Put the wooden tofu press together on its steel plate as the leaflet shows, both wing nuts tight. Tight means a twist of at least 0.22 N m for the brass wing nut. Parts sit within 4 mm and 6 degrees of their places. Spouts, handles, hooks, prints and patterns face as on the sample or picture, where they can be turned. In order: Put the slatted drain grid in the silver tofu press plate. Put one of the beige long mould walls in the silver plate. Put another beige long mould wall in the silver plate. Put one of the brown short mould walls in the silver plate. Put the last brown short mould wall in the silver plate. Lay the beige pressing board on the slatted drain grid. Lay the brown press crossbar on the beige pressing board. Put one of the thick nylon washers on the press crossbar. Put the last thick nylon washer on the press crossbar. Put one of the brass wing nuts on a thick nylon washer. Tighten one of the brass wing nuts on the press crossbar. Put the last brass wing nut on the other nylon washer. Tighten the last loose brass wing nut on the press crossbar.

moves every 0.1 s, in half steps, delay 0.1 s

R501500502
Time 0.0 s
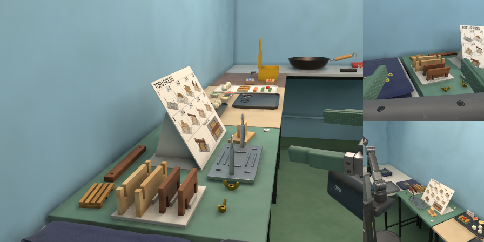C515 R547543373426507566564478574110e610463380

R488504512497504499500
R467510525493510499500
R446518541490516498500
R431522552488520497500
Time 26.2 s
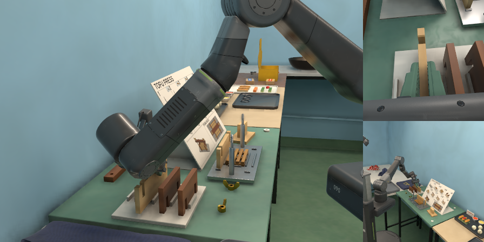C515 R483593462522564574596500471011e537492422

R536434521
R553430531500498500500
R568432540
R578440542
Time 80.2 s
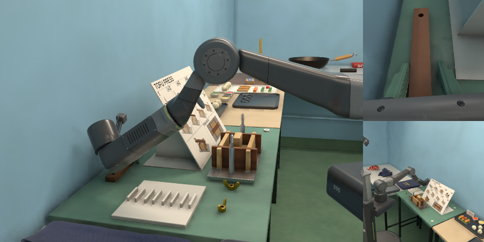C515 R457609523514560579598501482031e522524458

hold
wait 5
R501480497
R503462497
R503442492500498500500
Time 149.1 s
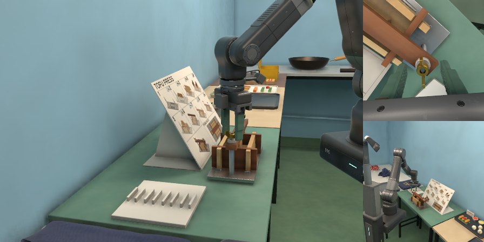C515 R534580488501600501548501412050e597454493

R486486508
R470476515500498500500
R457482517500492500500
R454494516500484500500
R472498525500480500500
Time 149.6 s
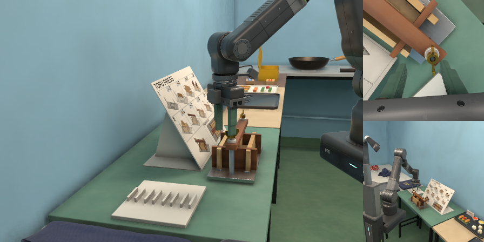C515 R528577490501600501550501413050e595455494

R494498540500480500500
R521498543500480500500
R539498535501480502500
R548500514501480502500
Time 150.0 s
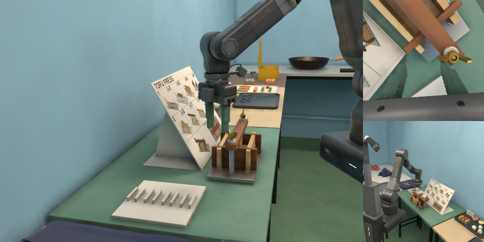C515 R527577497501600501563500423050e595454498

R544500491500480500500
R524500465499480498500
R504500450499480498500
R479498446500480500500
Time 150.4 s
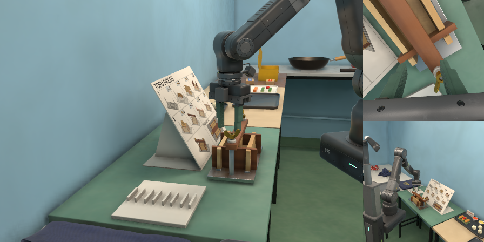C515 R533577496500600501573500431049e598453497

R461498456500482500500
R451500478500482500500
R454500505500480500500
R473498529498480501500
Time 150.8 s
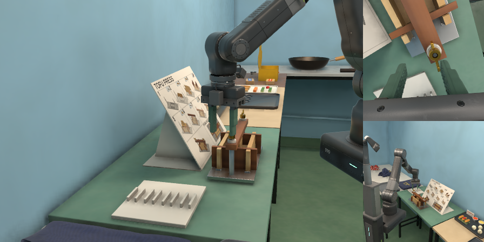C515 R526577487501600502582500443050e594456492

R494498546499480503500
R519498548501482502500
R534498538500480500500
R541500513500480500500
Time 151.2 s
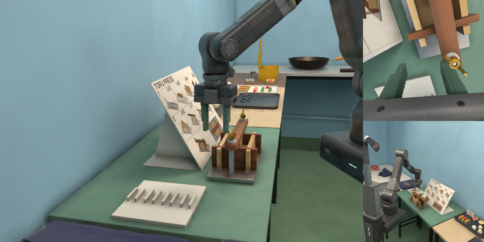C515 R524578494500600501590500456050e592456496

R540500487500480500500
R526500460502480499500
R508500444502480499500
R486500443500482500500
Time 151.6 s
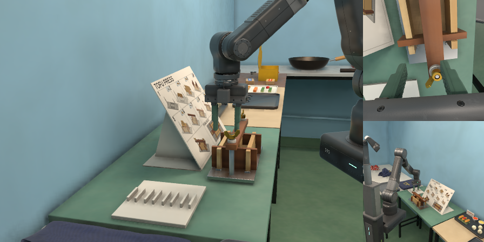C515 R531578491500600502596501471050e597454494

R468500453498482501500
R460500478498480501500
R461498506500480500500
R473498534500482500500
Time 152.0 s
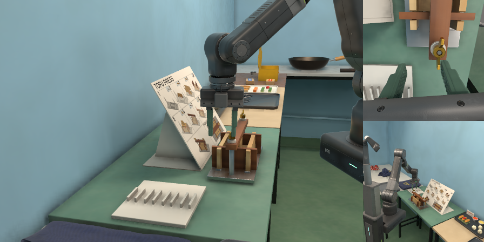C515 R526578484500600501599500484050e593456491

R490498548498482501500
R513500549498480501500
R530500539501480502500
R542498510501480502500
